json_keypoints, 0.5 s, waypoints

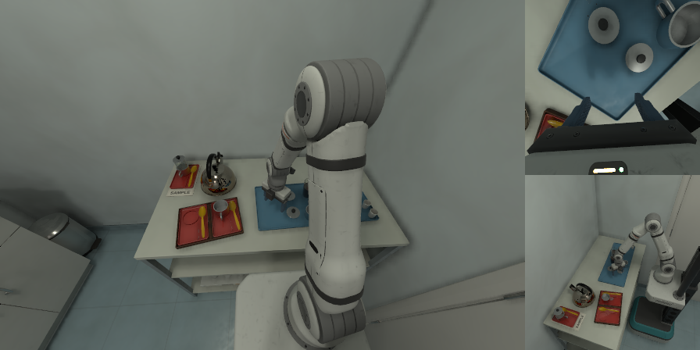R 442 67 931, 0 1 -100, -70 -71 0, 80. Base. Camera 4 145 1571, 69 -4 -72, -6 -100 0
{"arm": {"points": [442.6, 66.5, 1051.0, 477.7, 102.9, 931.2, 407.2, 31.7, 930.8]}, "base": [0.0, 0.0, 0.000]}

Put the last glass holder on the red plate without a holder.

{"arm": {"points": [422.8, -109.2, 1044.8, 460.7, -76.5, 924.8, 384.8, -141.8, 924.8]}, "base": [0.1, 0.0, 0.000]}
